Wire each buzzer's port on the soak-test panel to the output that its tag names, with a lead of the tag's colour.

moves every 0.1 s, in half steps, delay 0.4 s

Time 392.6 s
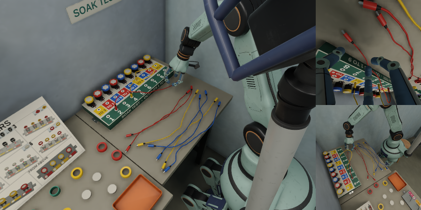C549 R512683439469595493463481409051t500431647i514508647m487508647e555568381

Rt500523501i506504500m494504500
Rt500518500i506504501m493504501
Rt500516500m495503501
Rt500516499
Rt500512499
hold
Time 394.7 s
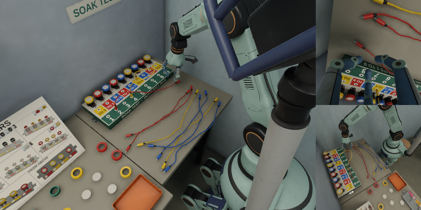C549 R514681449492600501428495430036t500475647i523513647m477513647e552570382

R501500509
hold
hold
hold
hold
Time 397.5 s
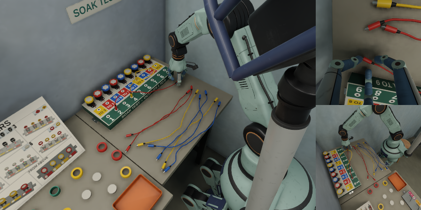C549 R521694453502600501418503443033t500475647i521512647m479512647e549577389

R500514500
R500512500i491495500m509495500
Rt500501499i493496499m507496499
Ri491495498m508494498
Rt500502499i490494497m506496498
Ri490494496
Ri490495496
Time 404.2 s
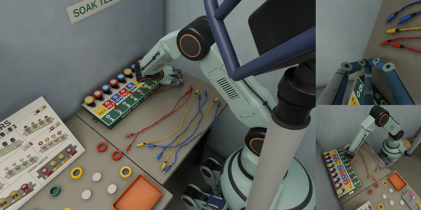C549 R523684448569555547455584469000t500492646i507503647m493503646e527586381

Rt500495500i504503500m496503500
Rt500493499i506504500m494504500
Rt500493499
Rt500490500i506503500m494503500
Rt500489501i506503499m494503499
Ri506503499m494503499
Ri506504500m493504501
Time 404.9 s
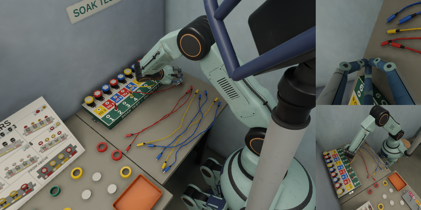C549 R523684448569555547455584469005t500489646i509505647m491505646e527586381

Ri508505501m492505501
Ri506504501
hold
Rm499501500
hold
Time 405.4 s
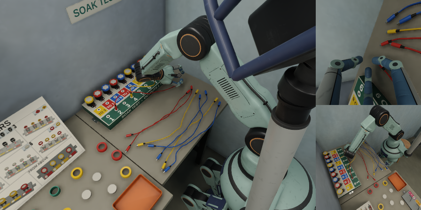C549 R523684448569555547455584469026t500476646i517509646m483510646e527586381

hold
R499498502496500507500
R501496503490500516500
R504492501484500522500
R502490501480500527500
R499488504479500529500
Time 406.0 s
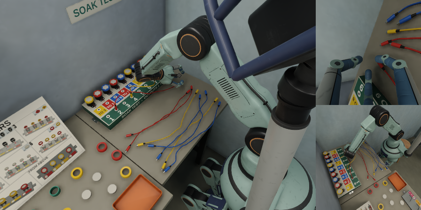C549 R523684448569555547455584469036t500475647i523513647m477513646e527586381

R495488509479500529500
R494492513479498529500
R494492513479498531500
R492494512479500529500
R491496514481500530500
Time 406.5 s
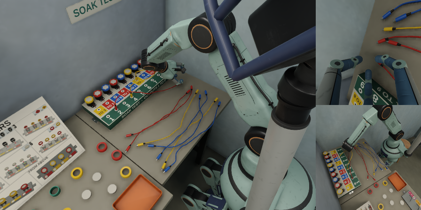C549 R523682449556574538439567458036t500475647i523513647m477513646e535578379

R491498514479500529500
R492496512479500529500
R491498514479500529500
R494498513481500530500
R494500511483500526500
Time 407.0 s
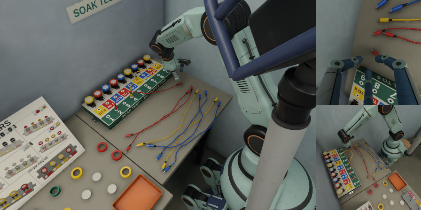C549 R520681452532592522424539448036t500475647i523513647m477513646e543573380

R496500507487500519500
R496500505492500510500
hold
hold
hold
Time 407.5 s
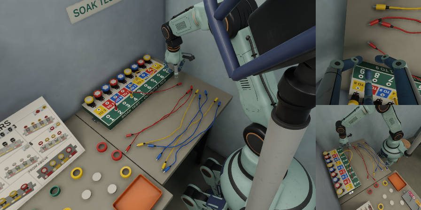C549 R517681454507600505418508444036t500475647i523513647m477513646e549573385

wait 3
Ri509505501m490505501
Ri512507502m487507503
Ri512507502m487507502
Ri512507501m488507501
Ri510506500m490506500
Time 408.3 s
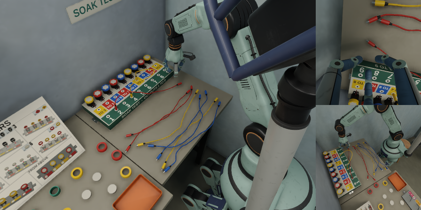C549 R516681455502600502418503443036t500475647i523513647m477513646e549574386

Ri510506499m490506499
Ri509505499m490506499
Ri509505498m491505498
Ri508504498m493504498
hold
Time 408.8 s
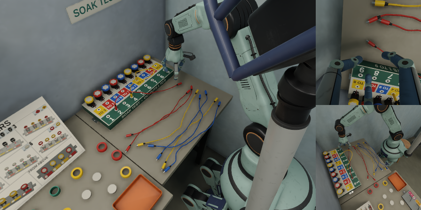C549 R516681455502600502418503443063t500475647i540523649m459523649e549574386

hold
Ri490494500m509495500
Ri488493500m512493500
Ri488494501m512493501
Ri490495501m510494501
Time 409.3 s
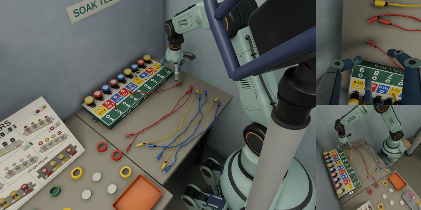C549 R516681455502600502418503443079t500475647i551529647m449529646e549574386

Ri491495501m509495501
Ri490494500m509495500
Ri490494499m510495499
Ri490494499m510495499
Ri492495499m508495499
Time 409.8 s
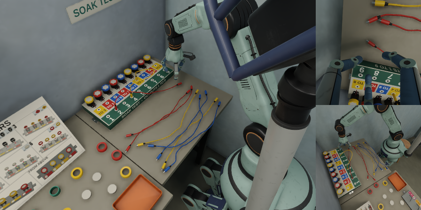C549 R516681455502600502418503443059t500475647i538522647m462522647e549574386

hold
Rm503498500
hold
R500502500
R506508496500502500500
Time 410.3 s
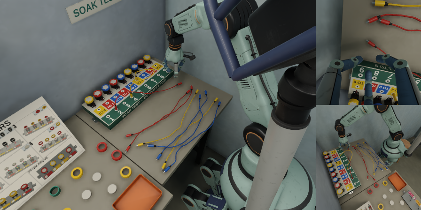C549 R516681455502600502418503443038t500475647i524514647m475515646e549574386

R513518487499504502500
R520530479499508502500
R526540475500512500500
R520542477500510500500
R513538486500506500500
R506528494
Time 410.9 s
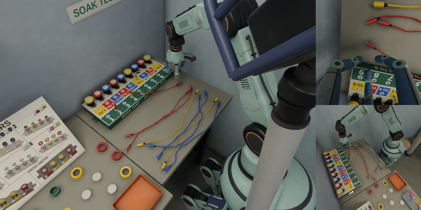C549 R518682454502600502417502445036t500475647i523513646m477513647e550574386

R503518499
R500508500
hold
hold
Ri499500500
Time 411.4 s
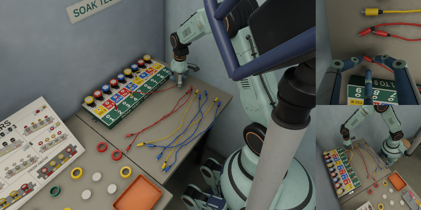C549 R522692449502600501413502451036t500475647i523513646m477513647e550574387

hold
hold
hold
Ri499499500
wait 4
R500508500i492496501m507496501
R500516500
Ri492495501m508495501
Ri493496499m509495499
R501504498i491494498m509495499
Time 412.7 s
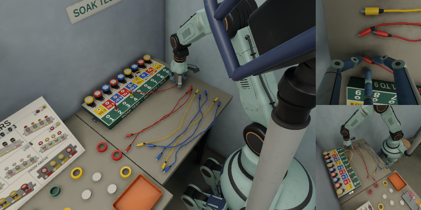C549 R522694449502600501413502451034t500475646i521512646m477513647e549575387

Ri490493497m509495499
Rt500501501i490493497m509495499
R500504500i491494496m510495497
Rt500503500i491495495m510495495
Rt500505499i493497495m509497495
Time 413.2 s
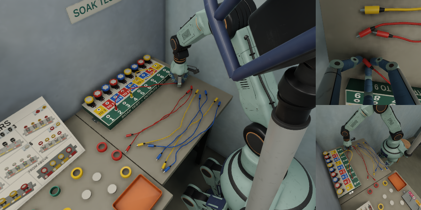C549 R522695449502600502413502451018t500475646i510506647m489507647e549575388

hold
hold
R501504498502500494500t500501499i500501500m499501499
R499502497506500489500t500501498i500502499m498502498
R497502497511500480500t500501497i500502499m496503499
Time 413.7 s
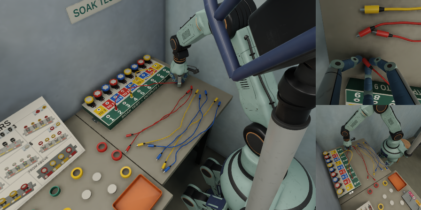C549 R522695449502600502413503451015t500475648i510505647m491505648e549575388

R497500497514500471500t500502497i499502499m497502498
R495498496517500468500t500502498m499501499
R495498496520500467500t500502500i499499501m502499500
R498498495520500467500t500502502i499497501m503498501
R498498495519502469500t500502503i500497501
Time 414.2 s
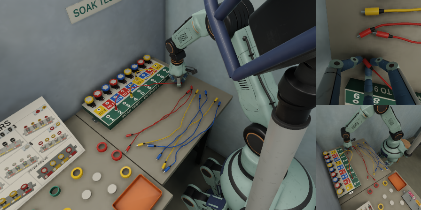C549 R522695449513599507414515451018t500475645i510507646m488507646e547575387

R499500497513502479500t500501503i500496500m504497501
Ri499496499m505497500
Rt500500501i498496498m506496500
Rt500499498i497498497m505497498
Rt500499496i495500496m504497497
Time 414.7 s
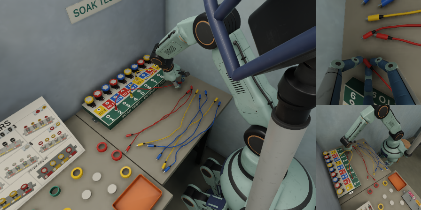C549 R522694448541588523423547457017t500477647i511506648m488507647e538579384

Rt500498495i494503496m501500497
hold
R500500500501500496500t500502501i499502501m499502500
R501500498507500486500i500501503m499502500
R499500496512500477500i499500502m500502500
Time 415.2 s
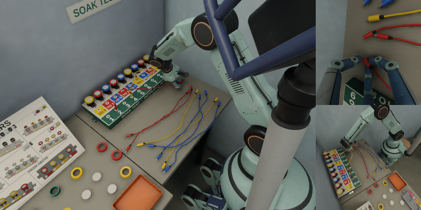C549 R522694448543587524424549457016t500474646i511504646m491504647e537580384

R498500495516500472500i499499502m501502500
R499500496516500472500i500499500m501500500
R499500497515500474500i500499499m502499500
R498502495516500472500m501498500
R498502495516500472500
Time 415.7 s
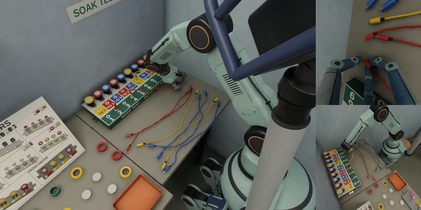C549 R523694448553580530431560461017t500475646i510506647m489507647e534582384

R499502497513500481500i500500498m501498499
R501502498505500491500i500501499
hold
Ri500500501
Ri500500501
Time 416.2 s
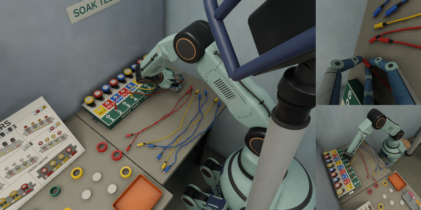C549 R523694447570559540449581471016t500476647i510505647m489506647e525591384

Rm500501500
hold
Rt500505500
Rt500511500
hold
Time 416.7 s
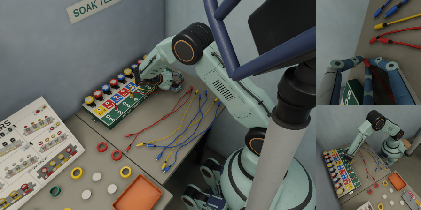C549 R523694447572557540451582472016t500476647i511506647m490505646e523593384

Rt500509500
Rt500510498i499499499m500499500
Rt500511497i498498499
Rt500510496i498497498m501498500
Ri497495498m501497500
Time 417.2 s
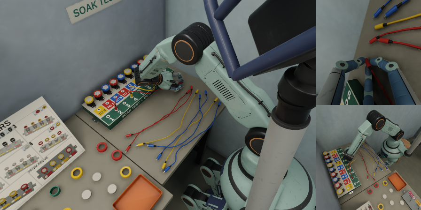C549 R523694447572557540451582472011t500484647i511507647m490507647e523593384

Rt500504496i497492497m502496499
Rt500501496i496490497m503495498
hold
hold
hold
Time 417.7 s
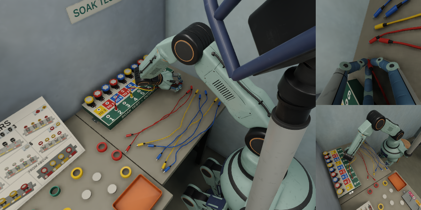C549 R523694447572557540451582472008t500490647i511508647m489506647e523593384

hold
Rt500498501i498501500m502502500
R500498500t500506497i488496494m512497494
R500494500t500514493i479490487m521491487
R500488500t500520489i473485480m526487480
R500482500t500513493i481489486m519491487
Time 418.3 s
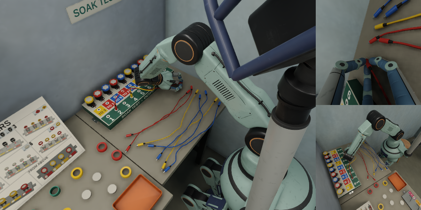C549 R523694447572557540451582472009t500485646i511504647m490503646e523593384

R500476500t500512494i482489487m518492488
R500474500
R500472500i482489488
R500476500
R501480498
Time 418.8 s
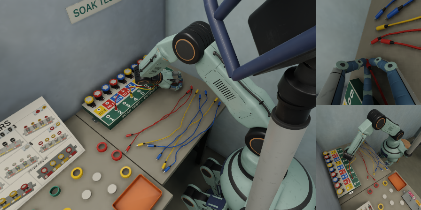C549 R523691447572557540450582472005t500487645i509504646m491502646e524591384

R500488500
R500492500
hold
hold
hold
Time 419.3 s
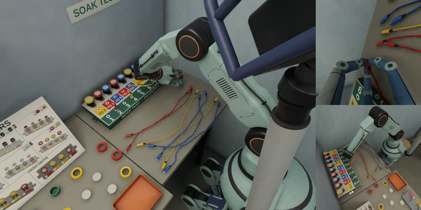C549 R523685447572557540450582472006t500486645i509504646m491502646e526587382

R496490499496500507500
R491478497490498516500
R484460497486498523500
R477444494483498526500
R465428492480498527500i483488488m517492489
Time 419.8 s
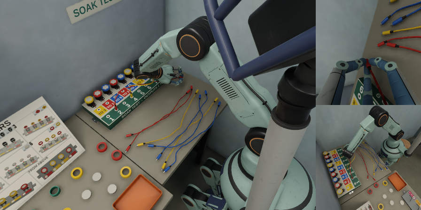C549 R523684447571558540450582471006t500486645i509504646m491502646e526587382

R455414489480498527500
R446410486480498527500
R438416485480498527500t500514492i480487485m520491487
R427426484482500528500t500517490i478486483m522490484
R418436480481500530500t500518489i476485481m524489482
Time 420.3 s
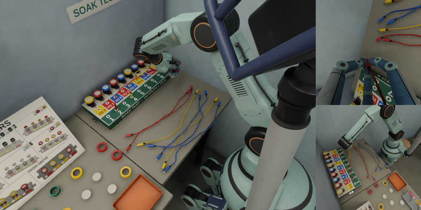C549 R515669445555577531434563459006t500486645i510504646m491502646e535576377

R410450478479498529500
R407464476480498527500
R400480476480498527500
R398494476481498530500
R397506475481498530500
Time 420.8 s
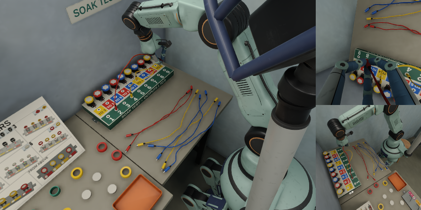C549 R495649440532593516421536450005t500487645i510503646m492502645e539571373

R398518476479498529500
R403540479479498529500
R416560486482498528500
R443580493482500528500
R468594502483500526500
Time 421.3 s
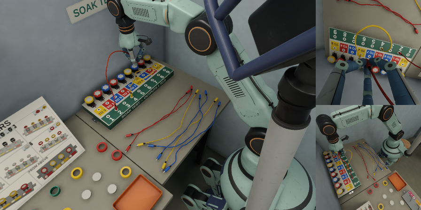C549 R467646432507600499417505444005t500487645i510504646m492502645e532579377

R487588506490500516500i476484480m523488483
R496574505496500507500
R499552502
R499532502t500513493i482487487m517492489
R499516502t500512494i483488488m516493490
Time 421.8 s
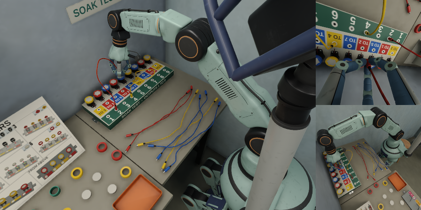C549 R450665429483597483420476444005t500487645i510504646m492502645e526589383

hold
hold
hold
hold
R500506500
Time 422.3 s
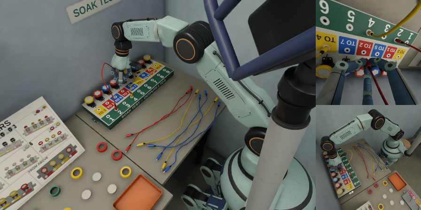C549 R449675430482597482421474445006t500486645i510503646m492502645e525592386

R500516500497500501500
R502526501495500502500
R501530503495500502500
R501528503
R500526500
R500520500499500502500
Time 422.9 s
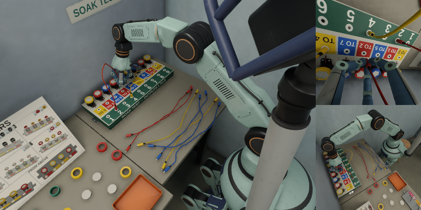C549 R449677430481596481421473445006t500486645i510503646m492502645e524593386

R500516500
R500516500
R500516500
R500518500t500515492i481486486m518491489
R500518500t500517490i479484483m520489486
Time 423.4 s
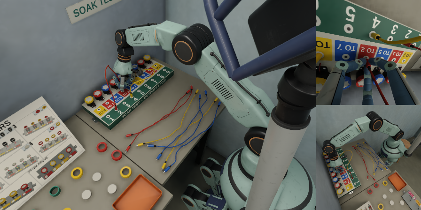C549 R450684430479595479421471446006t500486645i510503646m492502645e524596388

R500516500t500519489i476483481m522488484
hold
Ri477483481
hold
R501514498501500496500
